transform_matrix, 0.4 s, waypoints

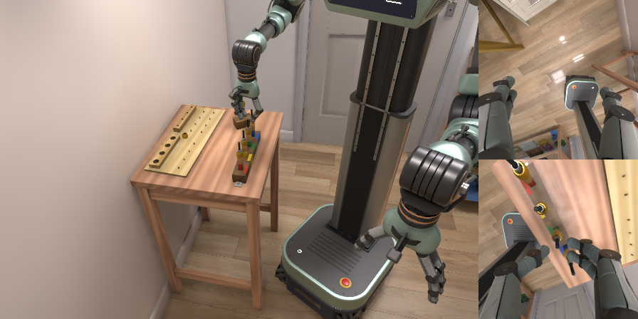R 232 -320 165, 1 -3 -100, 11 -99 3, 26, tips 0 -22 145, 12 21 146, -12 21 147. L 524 335 253, 0 0 -100, 0 -100 0, 126, tips 0 75 145, 12 -74 147, -12 -74 147. Base. Camera 972 410 850, -52 -56 -65, -69 72 -6
right matrix: 0.994 0.108 0.005 0.232 0.108 -0.994 -0.033 -0.320 0.002 0.034 -0.999 0.165; gripper: 0.026; thumb: 0.000 -0.022 0.145; index: 0.012 0.021 0.146; middle: -0.012 0.021 0.147
left matrix: 1.000 0.000 -0.002 0.524 0.000 -1.000 -0.002 0.335 -0.002 0.002 -1.000 0.253; gripper: 0.126; thumb: 0.000 0.075 0.145; index: 0.012 -0.074 0.147; middle: -0.012 -0.074 0.147
base: 0.000 0.000 0.000

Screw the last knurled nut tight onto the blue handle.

right matrix: 0.802 0.597 0.002 0.252 0.597 -0.802 -0.022 -0.371 -0.012 0.019 -1.000 0.175; index: 0.012 0.022 0.146; middle: -0.012 0.022 0.147
left matrix: 1.000 0.000 -0.001 0.524 0.000 -1.000 -0.001 0.334 -0.001 0.001 -1.000 0.253
